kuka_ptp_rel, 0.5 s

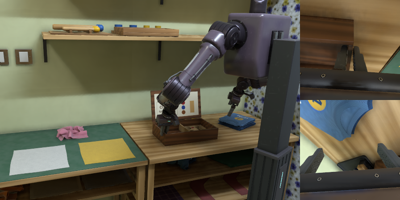R joints -46 30 7 125 -14 -57 2, 320 -331 137, 40 -16 -90, -48 80 -36, 110. L joints 11 45 -49 99 -35 -44 69, 420 172 63, 32 -13 -94, 38 93 0, 12. Torso joints 916. Base. Camera -581 1252 662, 69 -67 -27, -69 -73 4

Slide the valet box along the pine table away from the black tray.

R: PTP_REL {A1 -0.14, A2 0.10, A3 -0.12, A4 0.12, A5 0.30, A6 -0.01, A7 -0.08}
L: PTP_REL {A1 -1.20, A2 2.20, A3 0.58, A4 1.07, A5 0.48, A6 1.39, A7 -0.06}
L: GRIP(0.0)
